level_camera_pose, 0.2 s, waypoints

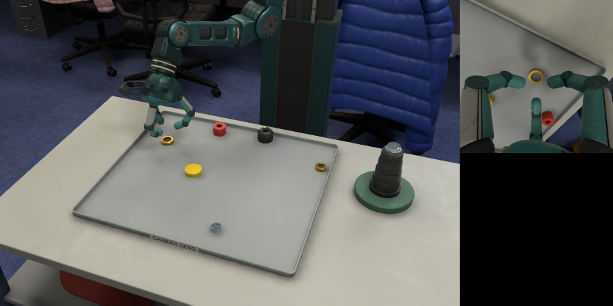R -173 711 1049, 0 100 0, 46 0 89, 40, tips 0 -28 136, 25 14 137, -25 14 136. Base. Camera 755, -1 60 80, 100 1 0
R457678512500600500546500589040t500500500i500500500m500500500 B500500500

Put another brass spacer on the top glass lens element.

R457679512500600500546500589040
